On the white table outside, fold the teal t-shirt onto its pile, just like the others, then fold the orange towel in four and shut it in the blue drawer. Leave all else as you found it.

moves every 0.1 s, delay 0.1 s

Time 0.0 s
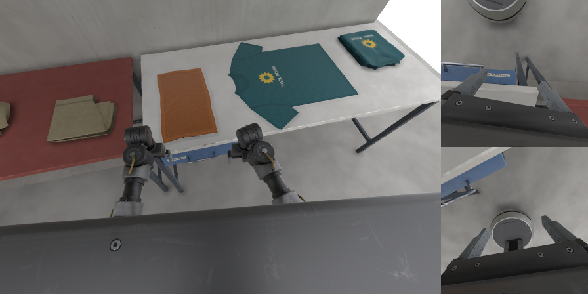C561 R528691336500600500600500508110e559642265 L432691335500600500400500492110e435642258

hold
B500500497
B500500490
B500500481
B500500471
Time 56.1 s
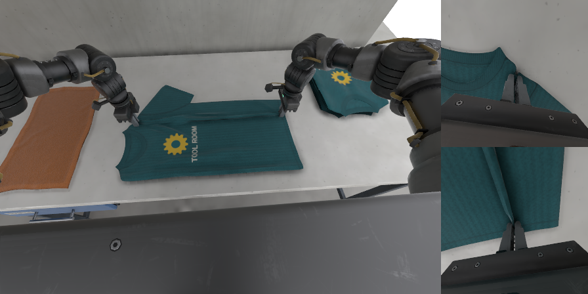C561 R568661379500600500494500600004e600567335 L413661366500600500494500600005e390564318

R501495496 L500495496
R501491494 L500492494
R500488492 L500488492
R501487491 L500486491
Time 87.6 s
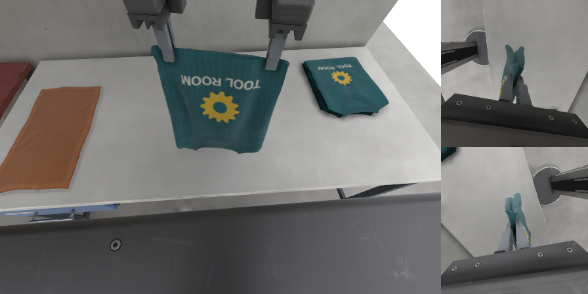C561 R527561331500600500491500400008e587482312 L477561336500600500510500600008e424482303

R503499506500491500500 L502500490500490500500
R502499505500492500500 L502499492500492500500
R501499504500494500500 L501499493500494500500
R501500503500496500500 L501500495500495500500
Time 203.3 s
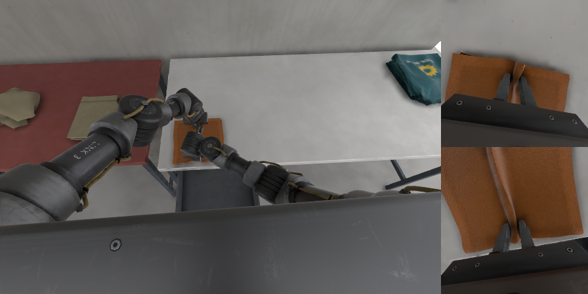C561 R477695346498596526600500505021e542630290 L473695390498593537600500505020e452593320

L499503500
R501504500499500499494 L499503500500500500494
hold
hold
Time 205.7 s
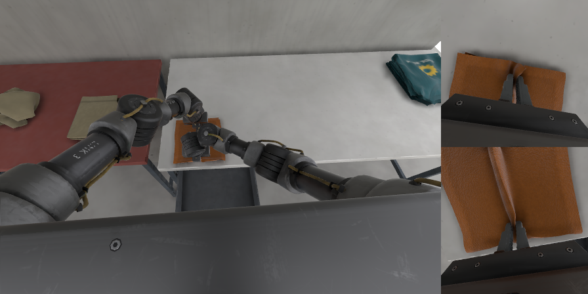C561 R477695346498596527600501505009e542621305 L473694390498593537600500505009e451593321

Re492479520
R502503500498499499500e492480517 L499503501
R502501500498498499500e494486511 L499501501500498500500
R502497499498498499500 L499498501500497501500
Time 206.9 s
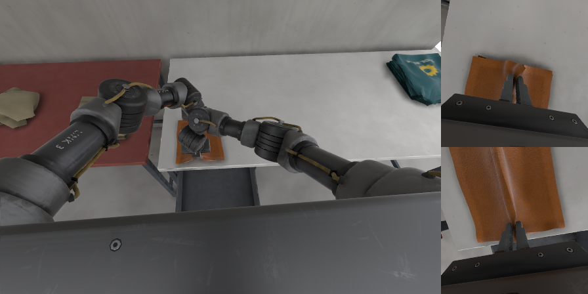C561 R478685345498597525600500508008e540609316 L474685389497593536600500508008e444584325

R500484499 L500484500499500500500
R500485499 L499484499
R500485499e497491506 L500485499499499500500
R500485498500499500500e498481514 L500484499
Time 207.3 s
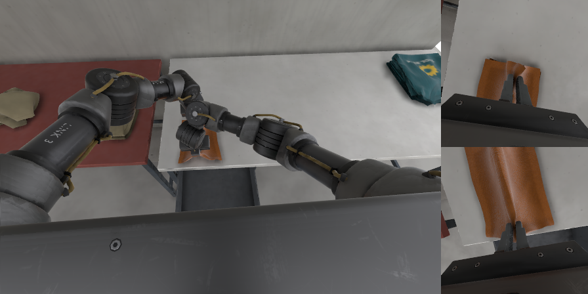C561 R478678345498597525600500508008e539608316 L474678389497593535600500508008e440579327

R501484498e499472521 L500485499499499500500
R503485499499499500500e500470521 L499485499499499500500
R503485499499498500500e501472518 L499485499499498500500
R503485498e501475515 L499485498499497500500
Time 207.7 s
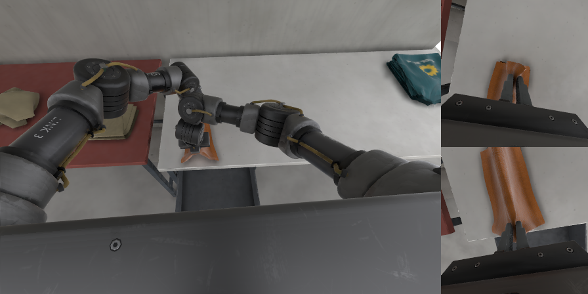C561 R478672344498597526600500509008e539598323 L473672389497594534600500509008e438574328

R504487498500497500500e502480512 L500486498499497500500
R505488498500497499500e503484509 L500488498499497500500
R505490498499497499500e504488507 L499490498499497500500
R504491498499496500500e505489507 L499491497499496500500
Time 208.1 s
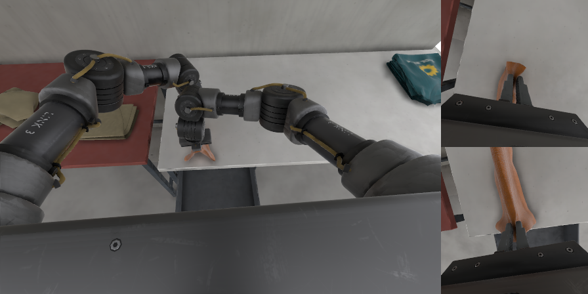C561 R480666344497597526599500513008e540589329 L473666388495594533599500513008e436571329

R506493497500494500500e508490507 L498493496499495500500
R508493497500493500500e510489508 L497494495498493499500
R511494496499491499500e512487509 L496494494498490499500
R512494496499489499500e513483510 L496494493498488499500
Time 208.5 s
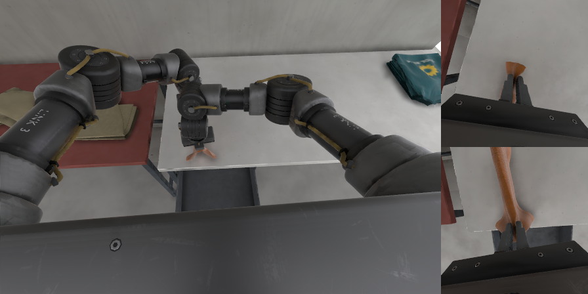C561 R482663343495597525598499520008e543585332 L472663386494595531598500520008e435569330

R514495496499487499500e515481510 L496494491498487499500
R516495497498485498500e517481510 L494495489499485498500
R517495496498484498500e517479510 L494496487499484498500
R517496497499484498500e517479509 L494497486498484498500
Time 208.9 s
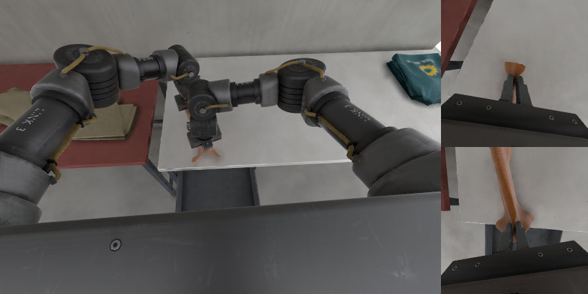C561 R488661341493597523593498537008e549578336 L470661383491596527593499537008e434568330

R518497497499483498500e516481507 L494497485498483498500
R517497497499483498500e516487505 L494498484499483497500
R516498497499484498500e516491504 L495498483499483497500
R515499497500484497500e514495503 L495499482499484497500e491498500
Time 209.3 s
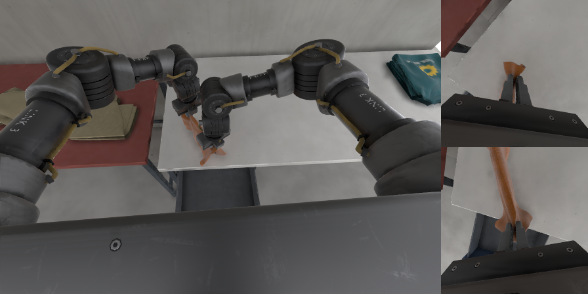C561 R494660340491598520583496556008e556570339 L468660377488597523583497555008e431569330

R514499497500484497500e513496502 L496499481500484497500e491493500
R514500496501484497500e511496501 L496499479500484497500e489493500
R514500495501484497500 L496500475500483496500e488493500
R513500494502483496500 L496501473501483496500e485493499
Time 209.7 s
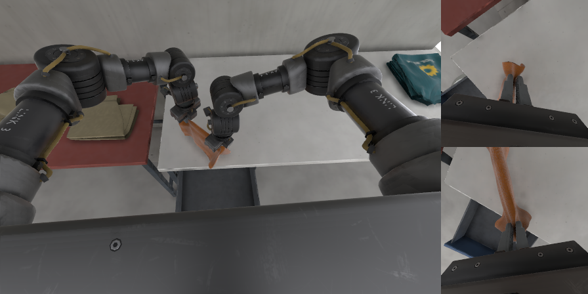C561 R501659339490598518566493575008e562568340 L467659369488597519566493575008e426567329

R513499494502483496500 L497500472502483495500e488490500
R513500493503483496500 L498500470502482495500e489490500
R512500492504483496500 L499500468502482496500e490496499
R511500492504483496500 L499500468503483496500e493497499
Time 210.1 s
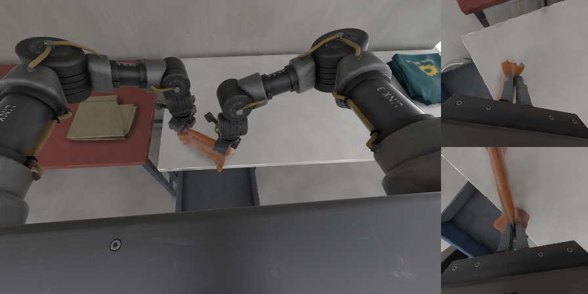C561 R506659337491598519545487588008e565566340 L466659357490598519546487588008e421564329

R509500492504484497500 L499500469504484496500e497495500
R507500493504486498500 L500500471504486497500e500496501
R506500492505488498500 L500500473504488498500e505495502
R505500492505490498500 L500501475505489499500e510495503
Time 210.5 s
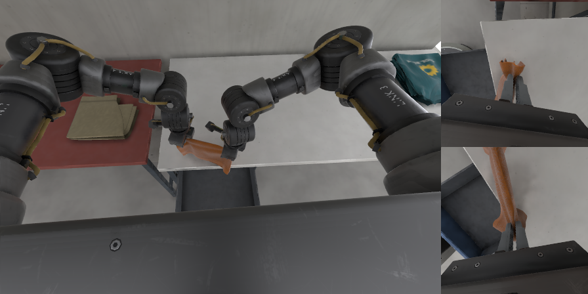C561 R509659334490597522526481595008e567565341 L466659346491597522526481595008e419562329

R504500491505491498500 L500501477505490499500e514498502
R503501492505491499500 L500502478505491499500e518498502
R503503492505492499500 L500503479505492500500e522496504
R502505492505493499500 L500505480505492500500e525499503
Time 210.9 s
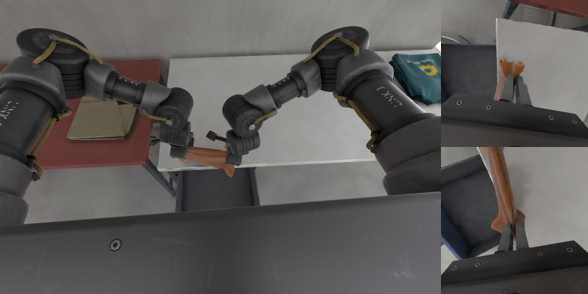C561 R511659330488595528510473596008e566566340 L466659335490595528511473596008e424561330

R502506491505493499500 L501506481505492500500e527500503
R502506492505494500500 L501506482505493500500e532500501
R501506492505495500500 L500506485505495500500e531500500
R501506493505496500500 L500506487504496501500e528503499
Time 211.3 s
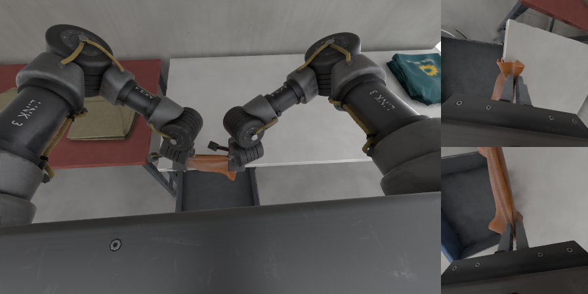C561 R512661327486593533501467594008e564569340 L467661328487594533502467594008e436561331

R501506494505497500500 L500506489504496501500e528504498
R501506494504498499500 L500505490504497500500e526504497
R500505494503498499500 L500504492504498500500
R500504495503499500500 L500503493503498500500
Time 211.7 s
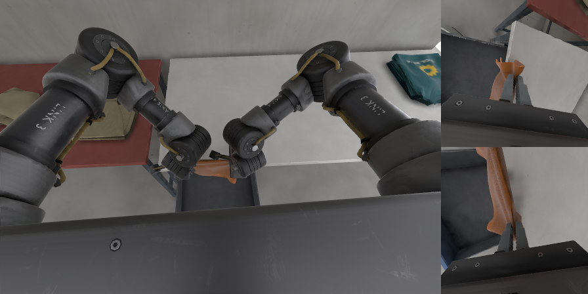C561 R512664324483591539496460592008e560573339 L467664322485591538497461592008e447562331

R501503497502499500500 L499503495
hold
hold
R500500500 L500500500
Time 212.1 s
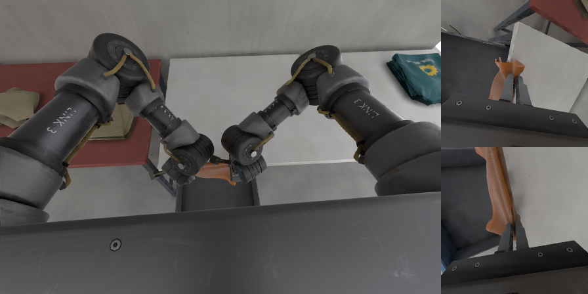C561 R512665323483590541495458591008e559575338 L467665320485590540495459591008e450564330

hold
hold
R501500500 L500500500501500500500
hold
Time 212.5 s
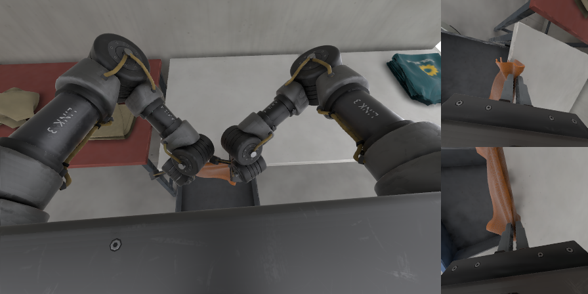C561 R512665323483590541495458591008e558575338 L467665320485590540495459591008e450564330

hold
hold
hold
hold
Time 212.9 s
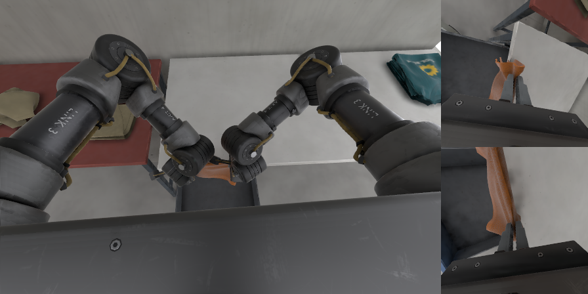C561 R512665323483590541495458591008e558575338 L467665320485590541495458591008e451564330

hold
hold
R501501498 L501501498501499501500
R501503495 L502504496
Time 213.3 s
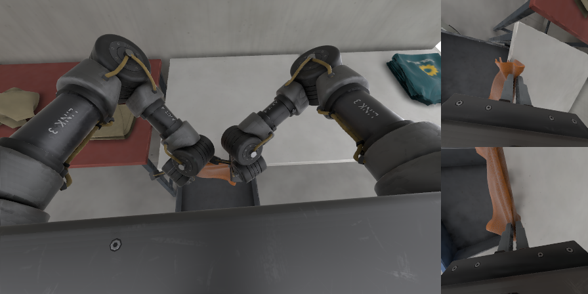C561 R512665323483590541495458591008e558575338 L467665320485590541495458591008e451564330

R502506493 L502507493
R501509491500500500500 L501509491500500500500
R501513490 L500512490499500500500
R500515490499500500500 L500514490
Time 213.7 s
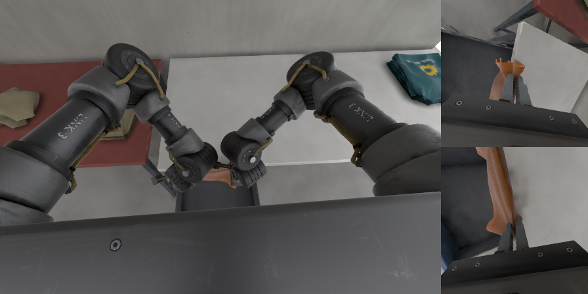C561 R512668319483590540495458591008e557577337 L468668317484590541495458591008e454568329

R500517492 L500517491
R501519494500500500500 L500519494
R501520497501500500500 L500520497
R501520500502500500500e513520492 L500521500502500500500
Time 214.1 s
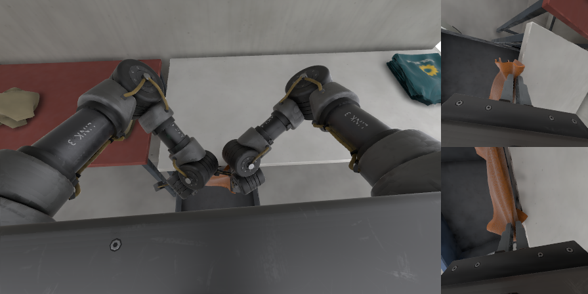C561 R513676316483590540495459591008e558584335 L468676314484590540495459591008e455575327

R500521501503500500500e517524490 L500521502504500500500
R500522502504500501500e515521490 L500522502505500500500
R501522503506500501500e512518491 L500522503505499500500e501524490
R500521503506499501500e508514492 L500521503506499500500e496527489
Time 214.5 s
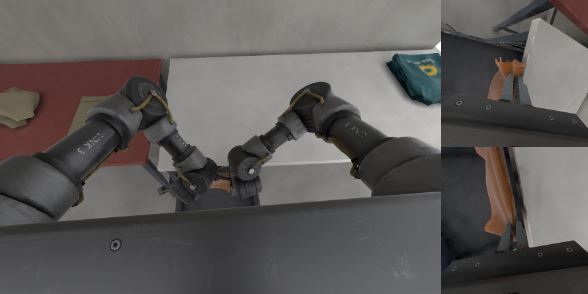C561 R513685317483588544496455589008e564593331 L468685315483588544496454589007e455583324

R500519504506499500500e499508495 L499518505507500500500e496526489
R500517506507500500500e488502498 L499517506507500500500e495524489
R499515510508500500500e481498500 L499516509507500500500e492523489
R499514513508500501500 L499515513508500500500e489523489
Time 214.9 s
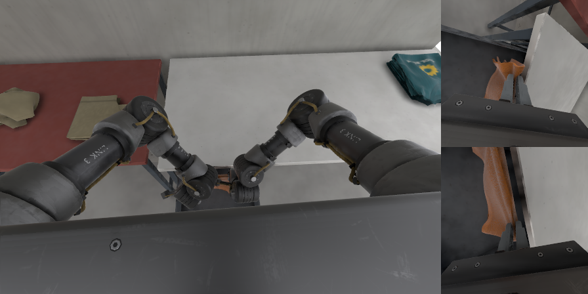C561 R513692318482584551496448585008e563597329 L468692316483585551495448585007e453593319

R499513515508500501500 L499513516509500500500e489521489
R499512516508500500500e486502497 L499512516509500501500e489519491
R499509515507500500500e503508495 L499509515508500501500e492513492
R500507513506500500500e517512495 L499507513507500500500e494510494
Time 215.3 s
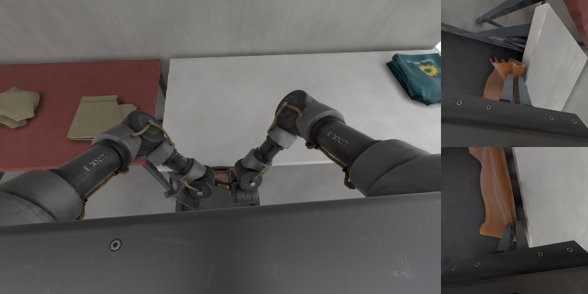C561 R512699325482577561496438578008e555597328 L468699323482578561496438578007e449602315

R501505510505500501500e519512495 L500504511505500500500e495506497
R501503508504500501500e515510495 L500503507504500500500e496505497
Re507506497 L500501505e497503498
hold
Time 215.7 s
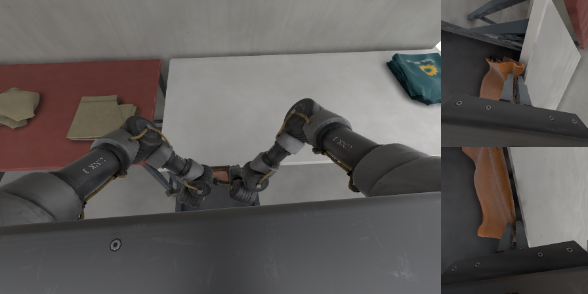C561 R512701329481574565496433574008e562602326 L467701326482574565496433574007e447605313

hold
R500500501 L499500502
hold
R501500501501500500500
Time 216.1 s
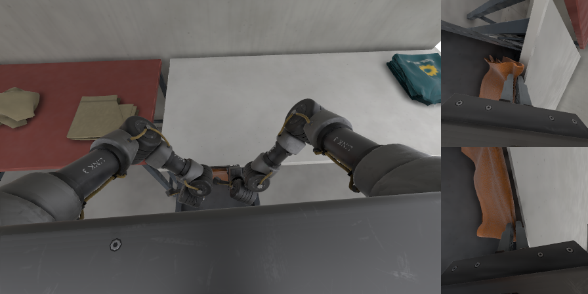C561 R512701329481573565496433574008e563602326 L468701327482574565496433574007e447605313

hold
hold
hold
hold
hold
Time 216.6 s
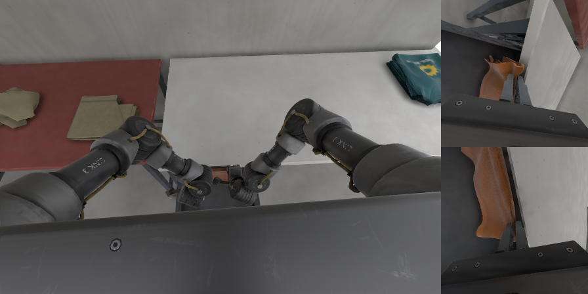C561 R512700329481573566496433574008e562602326 L468701327482574565496433574007e447605313

R500502500e503504497 L498502502
R499504499e505507495 L498504501e496503498
R500507497500500500500e504509494 L499507499500501500500e494505497
R501509496e502509494 L499509498e495506496
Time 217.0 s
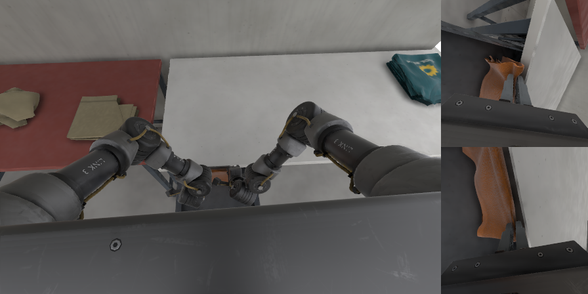C561 R512702329481573566496433574008e564604325 L467702327482574565496433574007e446605313

R501510493499500500500 L500510495e496507495
R501510491498500500500 L500509491499500500500e496508494
R501508488498500500500 L500508488498500500500e495508494
R501506486498500500500 L500506486497500500500e493508494
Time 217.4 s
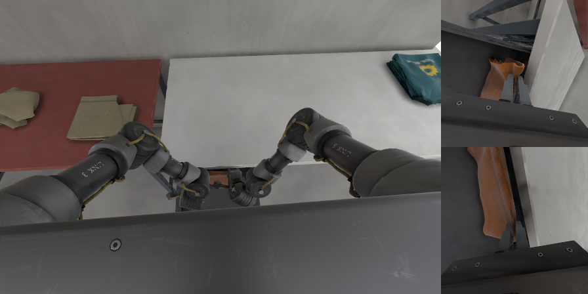C561 R512706326481574564496434575008e564607322 L467706324483574565496434575007e444608311

R501505484497500499500 L500505485497500500500e489510492
R501504484496500499500 L500504485497500500500e487511491
R501504485496500500500 L500504484496500500500e488510492
R501504485496500500500 L501504484495500500500e490508493
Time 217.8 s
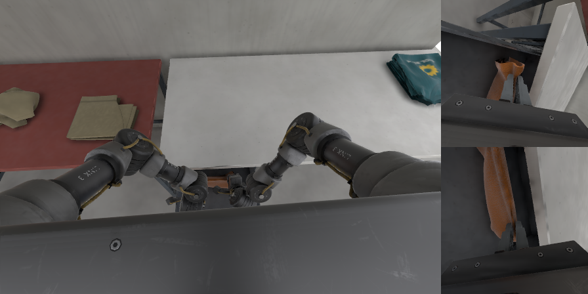C561 R512708320481577561496438578008e565609320 L468708318483577561496437578007e440612308

R501504485495500500500 L501504484495500500500e491506494
R501504484494500499500 L500504484495500500500e491505494
R501504485494500499500 L500504485494500500500e493503497
R501504485493500500500 L500504485493500500500
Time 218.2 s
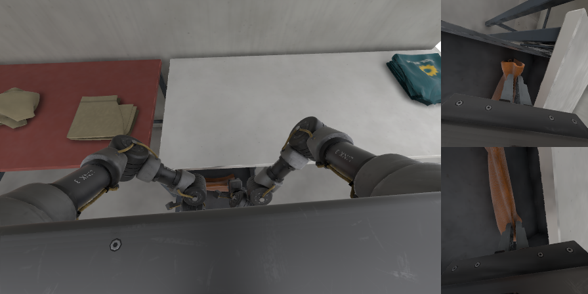C561 R513710313482582555495443582008e567612318 L468710311483581556496443582007e436615305

R501502487494500500500 L501503487493500500500
R502502489495500500500 L501502489494500499500e493502498
R501502492496500500500 L500501492495500499500e491503497
R500501494496500499500 L499501494497500500500e492503496
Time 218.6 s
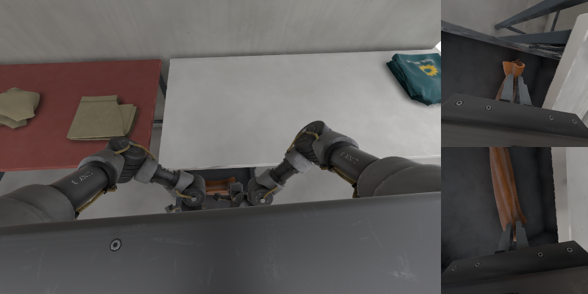C561 R513711308482586548495450586007e572614316 L468711306484586548496450587007e434616304

Le495502497
L500500499499500500500
hold
L500500500
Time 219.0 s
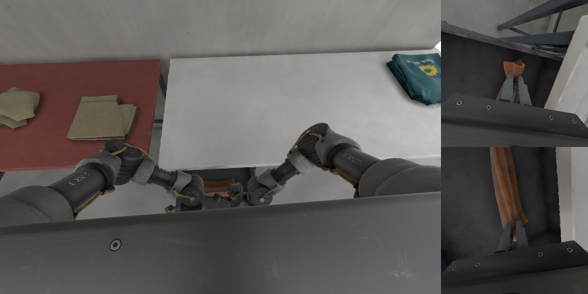C561 R513711307482587546495452588007e574615315 L468711305484587547496452588007e432617303

hold
hold
R500501498499500500500 L500501498499500500500
R501502496498500501500 L501502496498499500500
R501504494497500500500 L501504493497499500500
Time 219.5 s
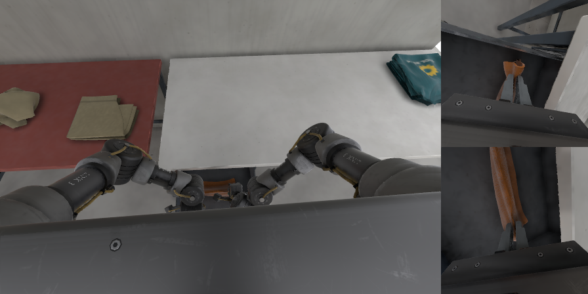C561 R513711307482587546495453588007e574615315 L468711305484587546496452588007e432617303

R501506492496500500500 L501506491496500500500
R501508490495500500500 L500508490495500500500
R501510488495500500500 L501510488494500499500
R501511487494500499500 L501511487493500499500
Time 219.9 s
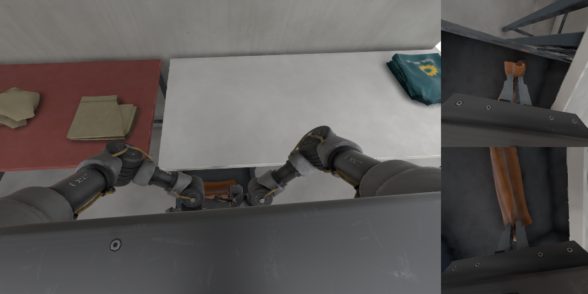C561 R513713304482589541495457590007e575617313 L469714302483589542495457590007e432618302

R501513486493500499500 L500512486493500500500
R501513487493500500500 L500513486493500500500e495505495
R501513486492500500500 L501513487492500499500e493505494
R501513487492500499500 L500513487492500499500
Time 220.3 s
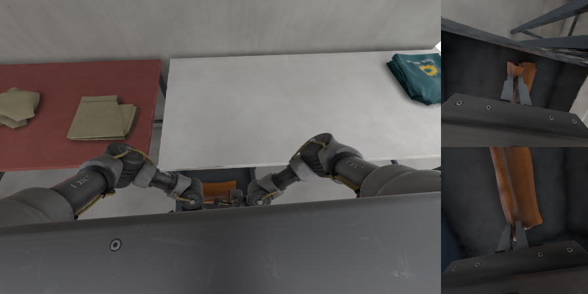C561 R514719298482593533495465594007e577620310 L469719296484593534495465594007e432619301

R501513487492500499500 L500513487492500499500
R501513488492500500500 L500514488491500500500
R501513488491500500500 L500513489491500500500
R501513490492500499500 L501512490492500500500e497506493
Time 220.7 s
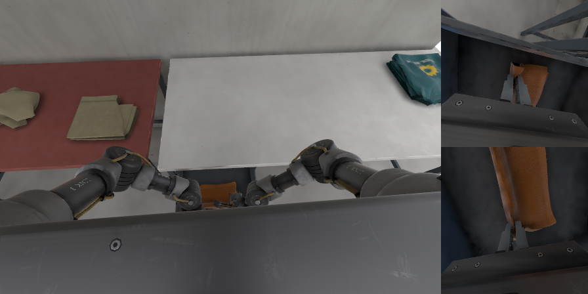C561 R514723294483596524495475597007e578623306 L469724291485596524494474597007e431621299

R501511492493500499500 L500511491493500499500e494507492
R500508492495500500500 L499509493494500499500e496505494
R500506495496500500500 L499506495496500500500
R500504497497500500500 L500503496497500500500
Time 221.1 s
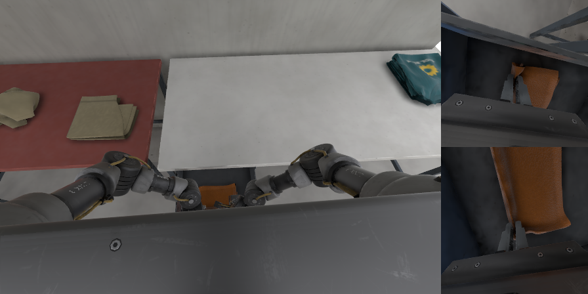C561 R514728290484598514495485599007e577625304 L469728288485598514494485599007e430623297

hold
L500501500
hold
hold
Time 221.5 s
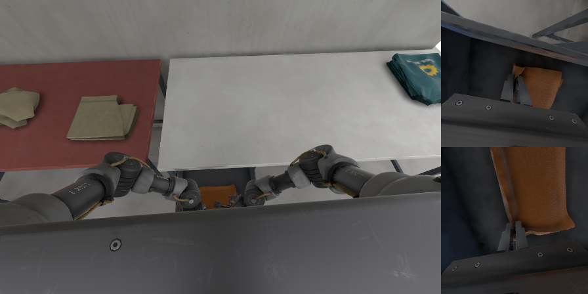C561 R514729289483598511495488599007e577625304 L469730287485598511494488599007e430623296

R501500501500500499523 L500499500500500500523
R501499501 L500498500
L500498500
hold
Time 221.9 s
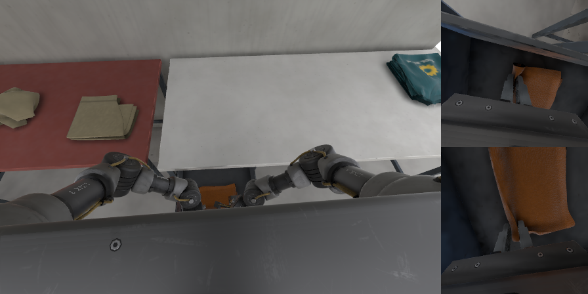C561 R514729289484598511494488599024e577625304 L469729287485598512494488599007e430623296

hold
R500500500499500500500 L500500500499501500500
R500499497497500500500 L500499497496501500500
R500499495494500500500 L500498494493500500500
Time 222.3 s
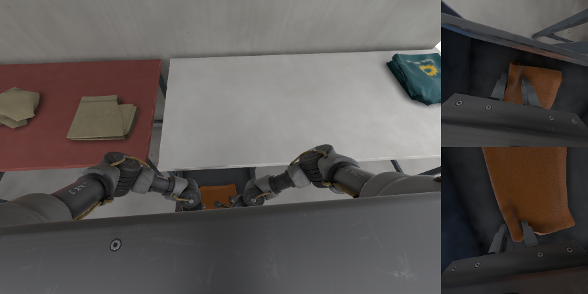C561 R514729289484598511495488599030e577625304 L469729286485598511495488599030e430623297

R500499493492500500500 L500498493492500500500
R501499493491500499500 L501499493492500500500
R500498492491500499500 L501499493492500499500
R500498492491500499503 L501498492491500499503
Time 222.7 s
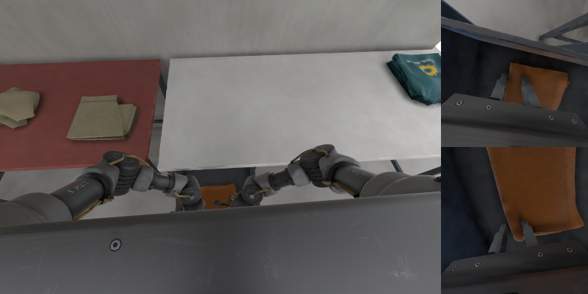C561 R514729286484599501495498600030e577625304 L469728284486599501495498600030e430622297

R500499493492500499500 L499498493491500500500
R500497494492500500500 L500497493492500500500
R500491496 L500492496
R501484499 L501485498
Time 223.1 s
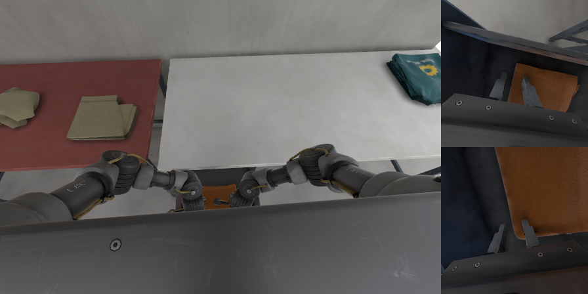C561 R514728283485598489495511599033e576624305 L470728281486598489495511599033e430622298

R500481499 L500481500
R500480500501500500503e503492509 L500480500500500500503
R500481500 L499480500501500500500
R500481500501500499500 L500481501501500500503
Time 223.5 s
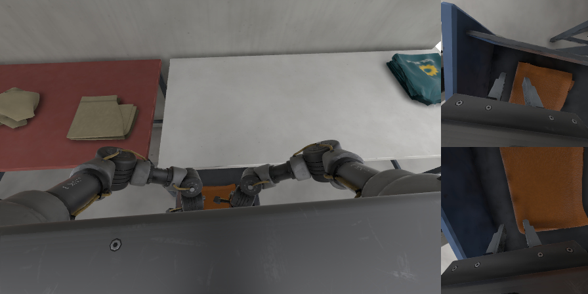C561 R514721283485598488495511599036e578622307 L470721280486598488495512599036e428620300

R500484498501500499500 L499483502501500499500e496492508
R500486497502500498500 L497484504501500499506
R501484494502500496500 L494479507502499497500
R501479492503499495496 L493472510504499496506
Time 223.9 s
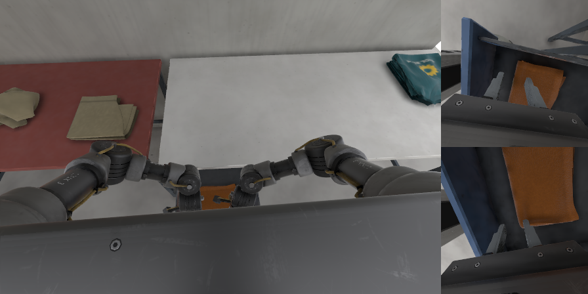C561 R515714283487599490495509599036e579620310 L469713281488599490495510599045e425616303

R501476491504499495500 L492468511504500495500
R501475491504500494495e478496507 L493468511504500495506
R501475491504500494500e469492511 L493468512504500495500
R501476493504500494500e464487514 L493468511504500496503e484475514
